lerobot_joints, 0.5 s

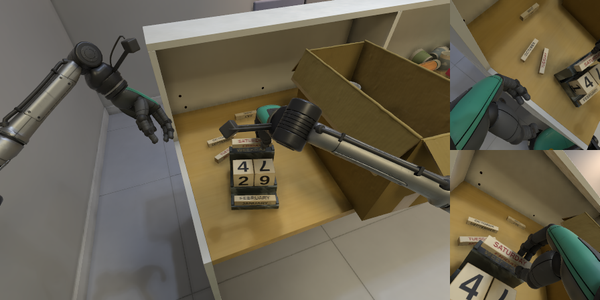R joints 78 21 -74 98 24 -69 60, 600 63 125, 27 9 -96, 92 28 29, 13, tips 15 31 124, 23 59 125, 6 59 125, -10 43 56, -22 42 51. L joints 58 55 -27 81 88 -96 32, 531 306 150, -48 -55 -68, -84 5 54, 42, tips 15 -18 124, 24 -75 125, 6 -75 125, -10 -40 66, -21 -39 60. Torso joints 182. Base. Head 16 31. Camera 176 25 481, 70 23 -68, 27 -96 -5
{"right_j1.pos": 78.1, "right_j2.pos": 21.1, "right_j3.pos": -73.9, "right_j4.pos": 98.4, "right_j5.pos": 24.1, "right_j6.pos": -69.3, "right_j7.pos": 60.1, "right_grip.pos": 13, "right_thumb_x.pos": 14.7, "right_thumb_y.pos": 31.2, "right_thumb_z.pos": 124.2, "right_index_x.pos": 23.2, "right_index_y.pos": 59.2, "right_index_z.pos": 125.0, "right_middle_x.pos": 6.3, "right_middle_y.pos": 58.8, "right_middle_z.pos": 124.7, "right_ring_x.pos": -9.9, "right_ring_y.pos": 42.9, "right_ring_z.pos": 56.1, "right_little_x.pos": -21.8, "right_little_y.pos": 41.6, "right_little_z.pos": 50.8, "left_j1.pos": 58.4, "left_j2.pos": 54.5, "left_j3.pos": -27.0, "left_j4.pos": 81.4, "left_j5.pos": 88.0, "left_j6.pos": -96.4, "left_j7.pos": 31.6, "left_grip.pos": 44, "left_thumb_x.pos": 14.7, "left_thumb_y.pos": -18.0, "left_thumb_z.pos": 124.4, "left_index_x.pos": 23.8, "left_index_y.pos": -74.7, "left_index_z.pos": 125.0, "left_middle_x.pos": 6.5, "left_middle_y.pos": -75.3, "left_middle_z.pos": 125.2, "left_ring_x.pos": -10.1, "left_ring_y.pos": -40.3, "left_ring_z.pos": 66.1, "left_little_x.pos": -21.1, "left_little_y.pos": -39.2, "left_little_z.pos": 59.6, "t1.pos": 181.6, "forward.pos": 0.0, "left.pos": 0.0, "turn_left.pos": 0.0, "pan.pos": 15.7, "tilt.pos": 31.5}

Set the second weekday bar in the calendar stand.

{"right_j1.pos": 75.9, "right_j2.pos": 22.6, "right_j3.pos": -72.5, "right_j4.pos": 98.5, "right_j5.pos": 25.1, "right_j6.pos": -66.1, "right_j7.pos": 61.2, "right_grip.pos": 0, "right_thumb_x.pos": 16.0, "right_thumb_y.pos": 50.3, "right_thumb_z.pos": 118.1, "right_index_x.pos": 22.5, "right_index_y.pos": 50.9, "right_index_z.pos": 121.4, "right_middle_x.pos": 5.4, "right_middle_y.pos": 49.5, "right_middle_z.pos": 120.2, "right_ring_x.pos": -10.1, "right_ring_y.pos": 42.7, "right_ring_z.pos": 55.9, "right_little_x.pos": -21.4, "right_little_y.pos": 41.6, "right_little_z.pos": 50.7, "left_j1.pos": 58.4, "left_j2.pos": 54.5, "left_j3.pos": -27.0, "left_j4.pos": 81.4, "left_j5.pos": 88.0, "left_j6.pos": -96.4, "left_j7.pos": 31.6, "left_grip.pos": 43, "left_thumb_x.pos": 14.8, "left_thumb_y.pos": -18.1, "left_thumb_z.pos": 124.4, "left_index_x.pos": 23.7, "left_index_y.pos": -74.4, "left_index_z.pos": 125.0, "left_middle_x.pos": 6.4, "left_middle_y.pos": -75.3, "left_middle_z.pos": 125.1, "left_ring_x.pos": -10.2, "left_ring_y.pos": -40.2, "left_ring_z.pos": 65.4, "left_little_x.pos": -21.4, "left_little_y.pos": -39.2, "left_little_z.pos": 58.9, "t1.pos": 181.6, "forward.pos": -0.1, "left.pos": 0.0, "turn_left.pos": 0.0, "pan.pos": 15.7, "tilt.pos": 31.5}
